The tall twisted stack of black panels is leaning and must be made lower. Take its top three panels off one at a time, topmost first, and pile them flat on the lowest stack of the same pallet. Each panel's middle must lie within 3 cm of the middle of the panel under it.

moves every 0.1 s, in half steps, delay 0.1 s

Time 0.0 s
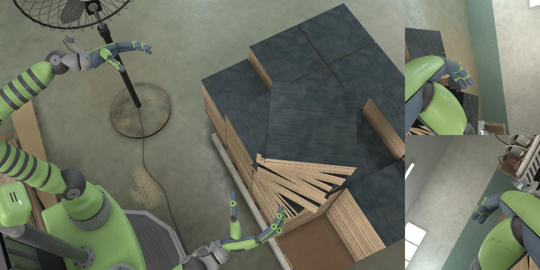C566 R506792321533488594594494466118t515472641i523610644m506610644e392795216 L415780434590484460457457421118t515527641i523390644m506390644e283799373

hold
R500494500 L500496500
R500484500e500484500 L500484500e500484500
R500466500e500468500 L500466500e500468500
R498448499e500452500 L498448499e501450498
R498432499e497442501 L498432499e504442497
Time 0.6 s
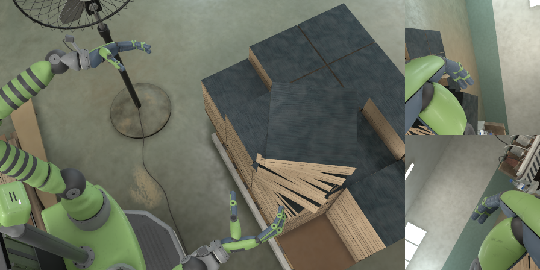C566 R506789321533488594594494466118t515472641i523610644m506610644e392792216 L415777434590484460457457421118t515527641i523390644m506390644e284795373

R498432499e497440501 L498432499e503440499
R498432499e499440502 L500432500e503438499
R500438500e500440500 L500436500e500440500
R500440500e500440500 L500440500e500440500
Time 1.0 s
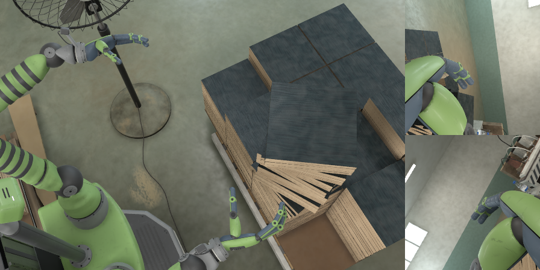C566 R506780321533488594594494466118t515472641i523610644m506610644e392785216 L415768434590484460457457421118t515527641i523390644m506390644e284788373

R500440500e500440500 L498440499e500440500
R500440500e500440500 L498440499e500440500
R500440500e500440500 L498440499e500440500
R498444499e501440498 L500442500e499442502
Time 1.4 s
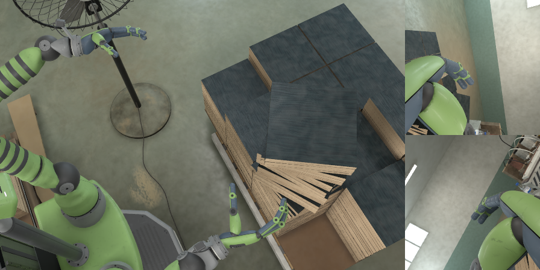C566 R506770321533488594594494466118t515472641i523610644m506610644e392774216 L415758434590484460457457421118t515527641i523390644m506390644e284777373

R498454499e503442499 L500454500e495444502
R498470499e503458499 L500470500e496460503
hold
R500494500
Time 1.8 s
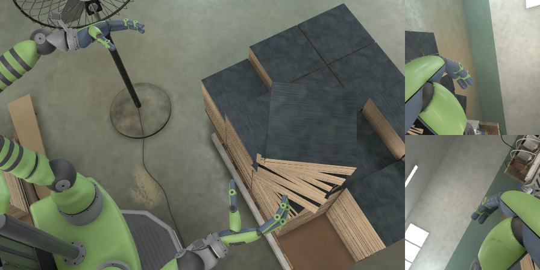C566 R506763321533488594594494466118t515472641i523610644m506610644e392767216 L415751434590484460457457421118t515527641i523390644m506390644e284771373

hold
hold
Rt504503501i500503499
Rt531522505i501515495m500509500
Rt565560494i502530487m499527497
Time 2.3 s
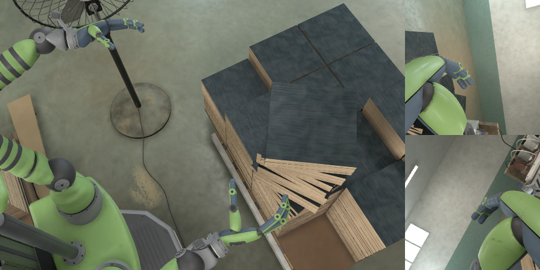C566 R506763321533488594594494466118t516473641i523611644m506610644e392766216 L415751434590484460457457421118t515527641i523390644m506390644e284770373

Rt567596470i502534482m499548486
Rt528612447i502533477m498548478
Rt483590451i502520484
Ri501511489m499513489
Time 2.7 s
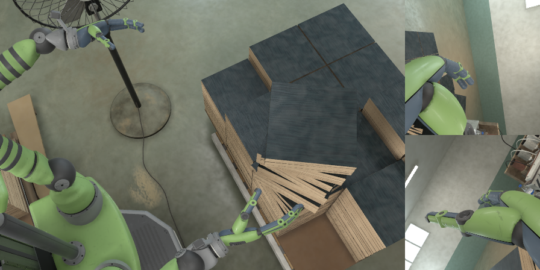C566 R506763321533488594594494466069t595571613i526651624m505660631e392766216 L415751434590484460457457421118t515527641i523390644m506390644e284770373

Rt489511495i500501498m500501499
Rt497501501i499481512m500488509
Rt502497503i497449519m500458520
Rt501497503i496436509m500433512
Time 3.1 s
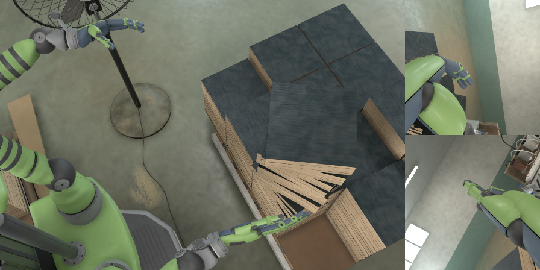C566 R506763321533488594594494466023t571616588i526647624m504662629e392766216 L415751434590484460457457421118t515527641i523390644m506390644e284770373

Rt503495503i497450495m500438499
Rt502497502i499471489m501458489
hold
hold
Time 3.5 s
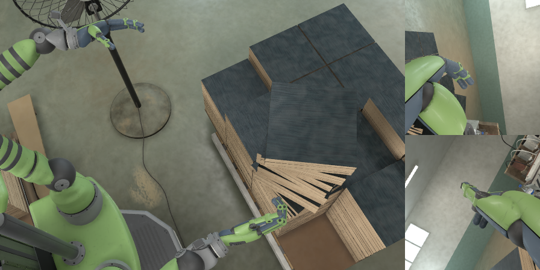C566 R506763321533488594594494466000t573613591i522585624m505591633e392766216 L415751434590484460457457421118t515527641i523390644m506390644e284770373

Rm500498499
R502502501498500499500 L504506497500498500500t500496502i500505500m500505500
R507506504491502500500 L516522495497494501500t500490502i500511500m500511500
R515514511481504496500 L535546490495488502500t500490501i500512500m500512500
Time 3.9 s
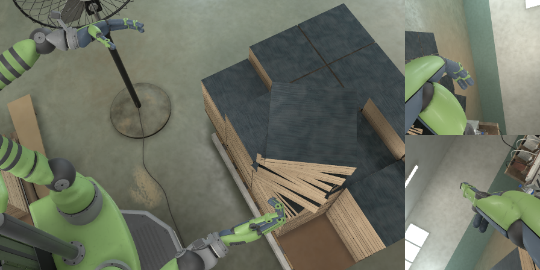C566 R506763321533489594594494466000t573612591i522580622m505583630e392766216 L415751434590484460457457421117t515525642i523393644m506393644e284770373

R522522517469508494500 L556574486491480504500t500492503i500512500m500512500
R531528522460512494500 L573598481488476505500t500491501i500512500m500512500
R535532527454514492500 L585614479486472504500t500487500i500512500m500512500
R539536529449514492500 L591622477484470505500t500492502i500499500m500499500
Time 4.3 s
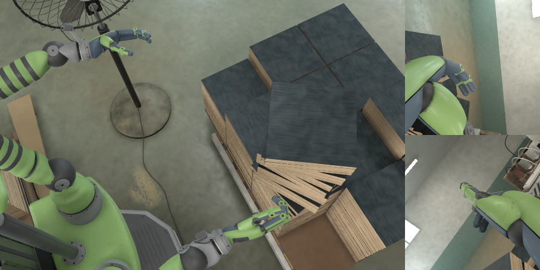C566 R509767323537502593592486464000t573612591i522580622m505583630e393764220 L424762432594483469465453419087t515511645i523410644m506409644e285769372

R540538531448514491500 L592626476483470506500t500493504i500503500m500499500
R540538531448512491500 L593626474482470508500t500507499i500503500m500504500
R540538531448514491500 L592624471481472510500t500500496m500505500
R539540533448514491500 L593624469479474513500t500497498i500501500m500501500
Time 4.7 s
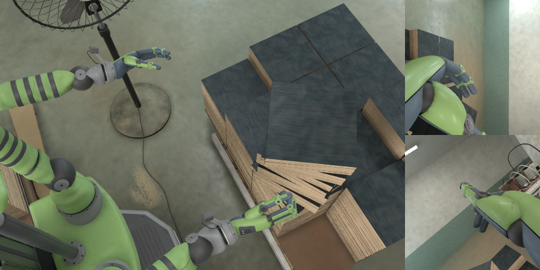C566 R516774328544524586589472463000t573612591i522580622m505583630e396762228 L438781430598484485479445419081t515509647i523414644m506413644e290767378

R539540533448514491500 L594624468476476514500t500490501i499508499m500502499
R539540533448514491500 L594622468474480518500t500503498i500501500m500502500
R538540535448514491500 L593622465470484520500t500503498
R538540535448514491500 L592620462467486523500
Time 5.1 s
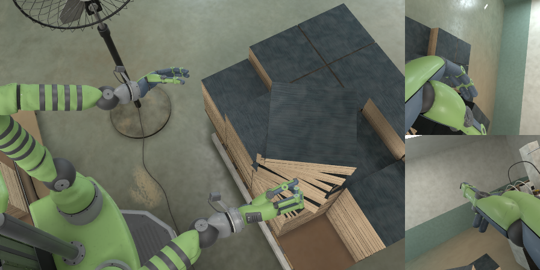C566 R523781332552544574584459466000t573612591i522580622m505583630e403761233 L453800426600491499493434425075t515507644i523418644m506415643e305762385

R537542537448512491500 L591618460465490526500t500497500
R540544539448510491500 L591616457462494527500t500496501
R545548542446508490500 L587610455458498529500t500495502i500503500m500502500
R551554547446504490500 L583602455458502529500t500487503i499509499m500505499
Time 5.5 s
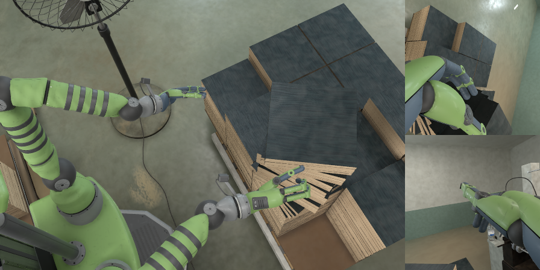C566 R529788337558559556580447473000t573612591i522580622m505583630e413762238 L467818420600504505506421438074t515505644i523416644m506416644e324761395

R561560555446500490500 L575592457458504529500t500499500i500499500m500499500
R569568561449494489500 L561576461463506525500
R578576569450488490500 L547558469469506519500
R584580575452480491500 L531538478479506513500
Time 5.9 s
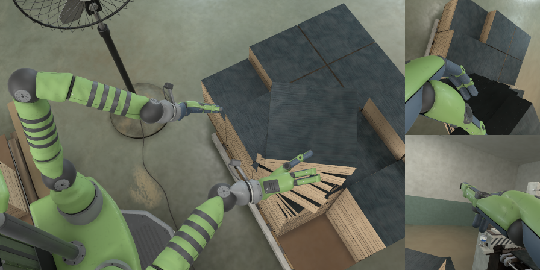C566 R539798344561570538578438490000t573612591i522580622m505583630e427765246 L478833414598520501518412456070t515502645i523417644m506416644e340763403

R589584578453474494500 L516520488486504508500
R595588581455470495500 L506508494
R596590582458468497500
R598590583460466498500
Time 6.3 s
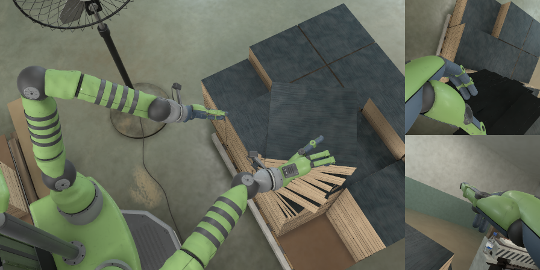C566 R553812356559576527576436516000t573612591i522580622m505583630e442773257 L481837412597524497521410462072t515503645i523416644m506415644e345765405

R598590583463466497500
R596584579467468498500
R590578573474474497500
R582568562480482498500
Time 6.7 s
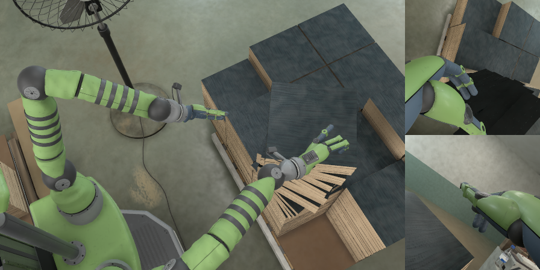C566 R568826368555581521571442541000t573612591i522580622m505583630e456784270 L481837412597524497522410463072t515503645i523416644m506415644e345765406

R573560550
R563552540494494499500
R551542531
R539532524
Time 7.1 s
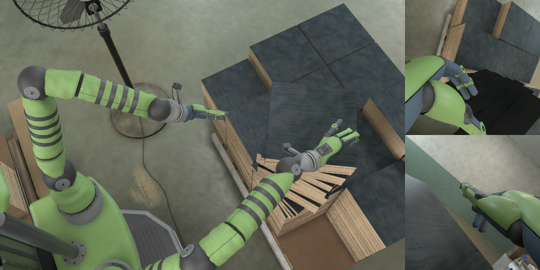C566 R579836376553582518568445549000t573612591i522580622m505583630e465798281 L481837412597524497522410463072t515503645i523416644m506415644e345765406

hold
hold
hold
hold
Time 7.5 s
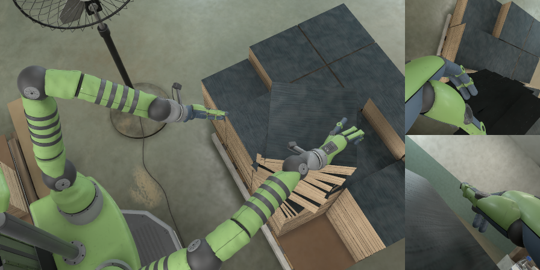C566 R583839378554582519567445549000t573612591i522580622m505583630e469805286 L481837412597524497522410463072t515503645i523416644m506415644e345765406

hold
hold
hold
R497496498 L497496498
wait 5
R497500498
R497504498
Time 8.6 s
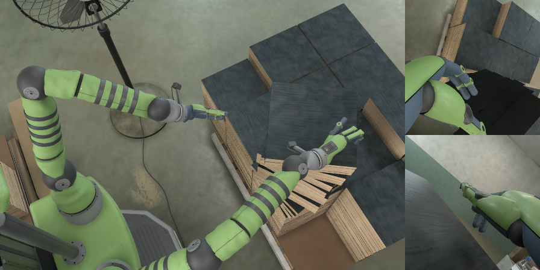C566 R583839378554582519567445549000t573612591i522580622m505583630e469805286 L481837412597524497522410463072t515503645i523416644m506415644e345765405

R497510498
R497510498
hold
hold
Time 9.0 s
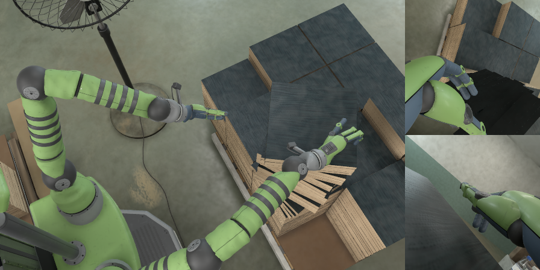C566 R583840378554582519567445549000t573612591i522580622m505583630e469805286 L481837412597524497522410463072t515503645i523416644m506415644e345765405

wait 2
R497500498
R497504498
R497508498
R498510499
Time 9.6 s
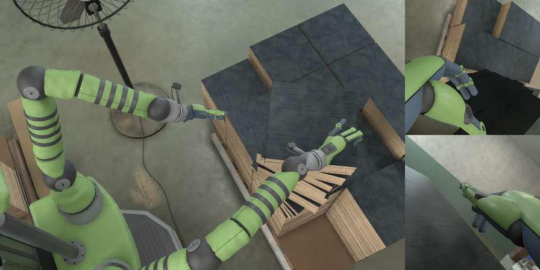C566 R583841378554582519567445549000t573612591i522580622m505583630e469805286 L481837412597524497522410463072t515503645i523416644m506415644e345765405

R498510499
R498510499
R497510498
R497512498
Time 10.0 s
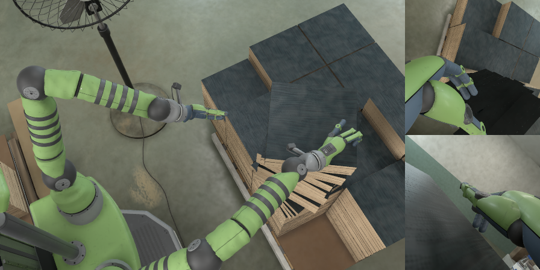C566 R583843378554582519567445549000t573612591i522580622m505583630e469805286 L481837412597524497522410463072t515503645i523416644m506415644e345765405

R497512498
R498512499
R498514499
R499516497500500500500
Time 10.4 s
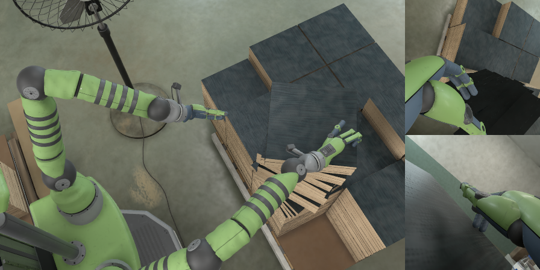C566 R583844378554582519567444549000t573612591i522580622m505584629e469805286 L481837412597524497522410462072t515503645i523416644m506415644e345765405

R498498499
hold
hold
Rm500498501
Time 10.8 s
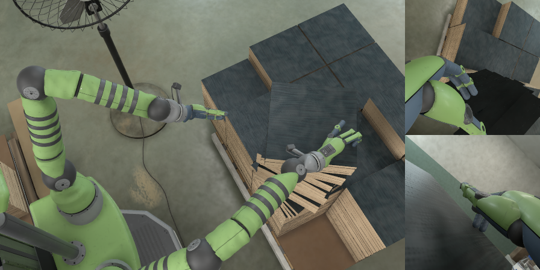C566 R583844378554582519567444549000t573612591i522580622m505584629e469805286 L481837412597524497522410463072t515503645i523416644m506415644e345765405

hold
hold
R515494494
R533488494
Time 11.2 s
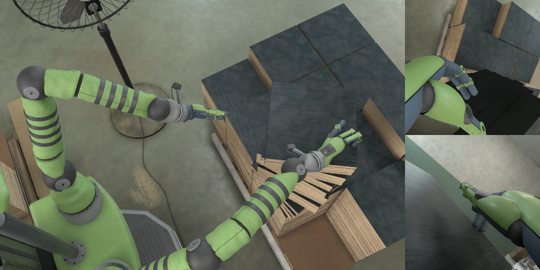C566 R583844378554582519567444549000t573612591i522580622m505583630e469805286 L481837412597524497522410463072t515503645i523416644m506415644e345765405

R558486491
R570490489
R556508490500500500500m500501500
R533526491
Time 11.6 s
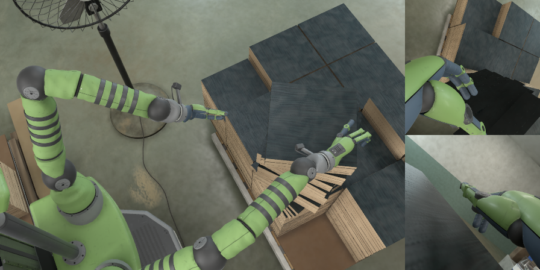C566 R591842378554582519567445549000t573612591i522580622m505583630e472812289 L481837412597524497522410463072t515503645i523416644m506415644e345765405

R499526497
R470516504
R446506515
R431502525
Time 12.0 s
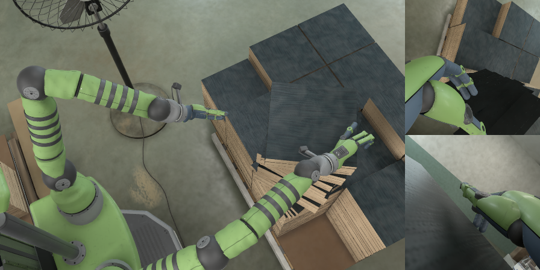C566 R592846377554582519567445549000t573612591i522580622m505584630e474817290 L481837412597524497522410462072t515503645i523416644m506415644e345765405

R421500534
R414500543
R413500545i501497499
R413498545i501496499
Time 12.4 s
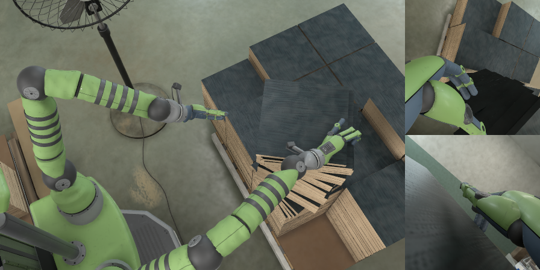C566 R580846382554582519568445549000t573612591i522582622m505584630e468805289 L481837412597524497522410462072t515503645i523416644m506415644e345765405

R415498546
R415498546
R424498542
R435498535i500498499
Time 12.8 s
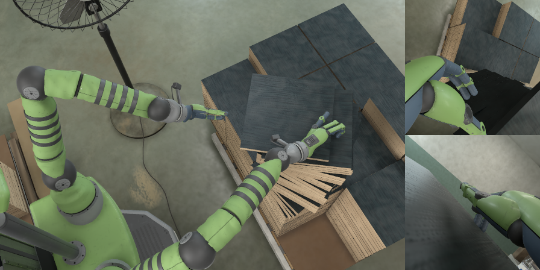C566 R568846389554582519568445549000t573612591i522580622m505584630e463799290 L481837412597524497522410463072t515503645i523416644m506415644e345765405

R455498523
hold
hold
hold
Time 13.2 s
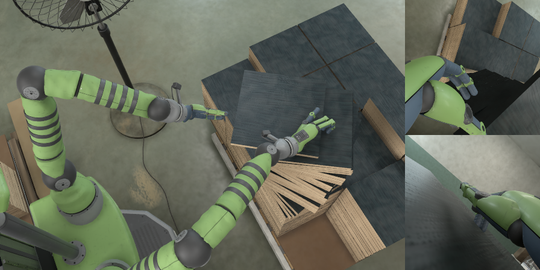C566 R563846392554582518568445549000t573612591i522579622m505584630e461797291 L481837412597524497522410463072t515503645i523416644m506415644e345765405

R494496503
hold
R496494503i501499499 L501498498t500498500i500503500m500503500
R504484500 L514500499t500496501i500505500m500505500
R515470497i500500499 L532502500500502500500t500495501i500505500m500505500
R528446486499500502500 L557504497500504500500t500495501i500505500m500505500
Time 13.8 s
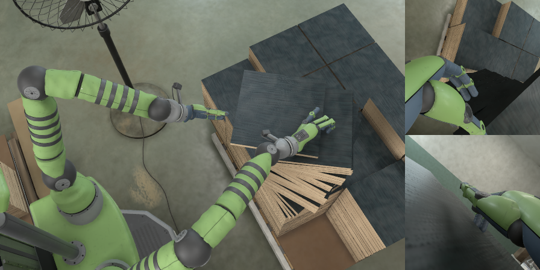C566 R564845392554582519568445549000t573612591i523579621m505584630e461797291 L483837412597524497521410462064t515499645i523420644m506420644e346765406

R537428470498500503500i500501500 L574506495500506500500t500496500i500505500m500505500
R537416450496500507500i500501501 L586504491500506500500t500496500i500505500m500505500
R533410434495500509500 L590502486501506498500t500496500i500505500m500505500
R526410425492500509500 L592500483501506498500t500495501i500505500m500505500
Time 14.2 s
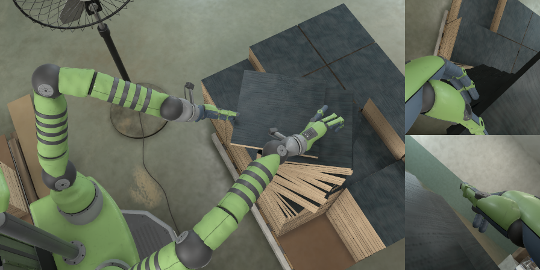C566 R569836388552584517569447550000t573612591i523580621m505584630e462798290 L493838411597525495521410462054t515494646i523426644m506425644e354768409

R521414427492500509500 L589498481501506498500t499495501i500505500m500505500
R516428438495500509500 L575498485t499495500i500505500m500505500
R511446451496500507500 L557498488i500505500m500505500
R505466471 L534498492500502500500t500496500i500505500m500505500
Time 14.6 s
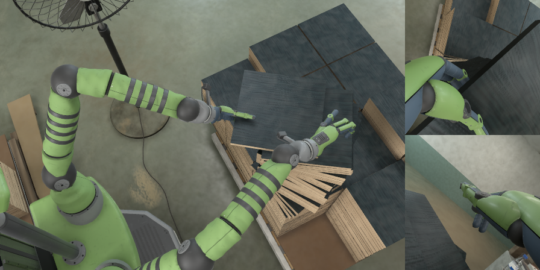C566 R572823376547587514572453551000t573612591i522580622m505584630e464797284 L507838408597524492519410461040t515487646i523433644m506433644e368774411

Lt500495500i500505500m500505500
Lt500495500i500501500m500505500
Lt500495500m500505500
Lt500495500m500505500
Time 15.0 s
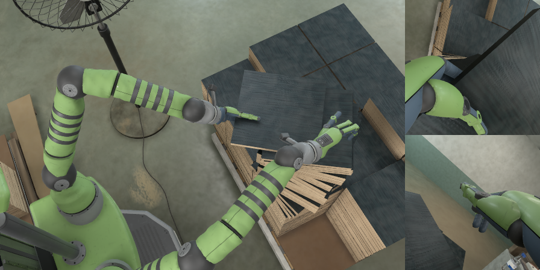C566 R573821375546587514572454552000t573612591i522580622m505584630e464797283 L509838408597524491519410461029t515481647i523435644m506439644e370775411

Lt500495500m500505500
Lt500495500m500505500
Lt500495500m501500500
L498496499t500495500m500499500
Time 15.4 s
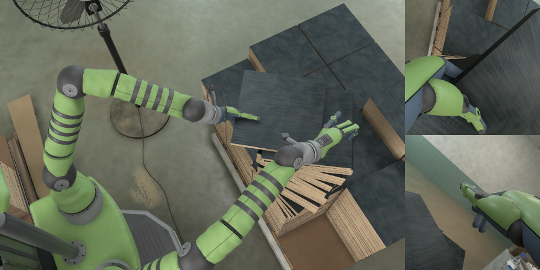C566 R573821375546587514572454552000t573612591i522580622m505584630e464797283 L509838408597524491519410461022t515476647i523435644m506443644e370775411

Lt500495500
Lt500492500i499507498m500506498
L498498499t501484499i499513496m500509496
Lt501475498i498518494m500512495
Lt501474497i498517494
L498492499500500496500t501475497i498518493m499511495
L498484499500500491500
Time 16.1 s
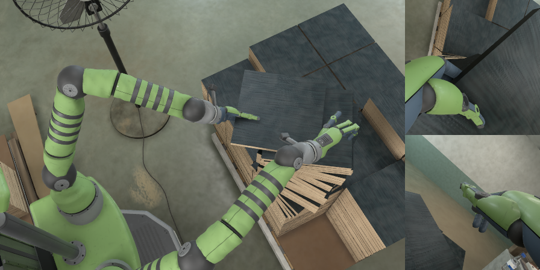C566 R573821375546587514572454552000t573612591i522580622m505584630e464797283 L510838408597524491519410461013t515468647i523437644m506443644e370775411

L498474499501500487500
L497462498500500479500
L497452498500500475500
L496450495500500472500
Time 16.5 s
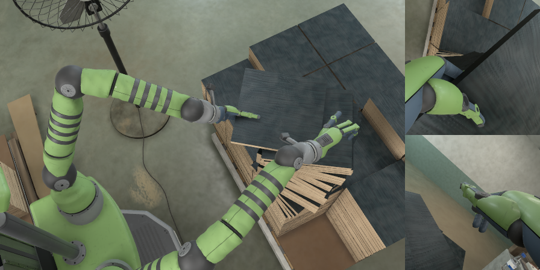C566 R573821375546587514572454552000t573612591i522580622m505584630e464797283 L510835408598519491514409462013t516466648i523436644m506442644e369774411

L497450498501502473500t499479496i498521492m500514494
L497454498502502476500
L498464499503500479500t496478496i498520493
L497474501503500483500
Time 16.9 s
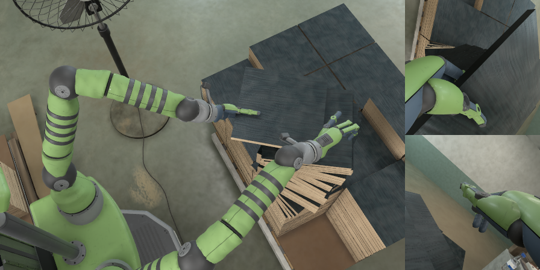C566 R573821375546587514572454552000t573612591i522580622m505584630e464797283 L509829408599508491504408462015t518468647i522434644m506442644e365772409

Li498522492m500514494
hold
L500492500502500492500t495478496i499521493
L500492500
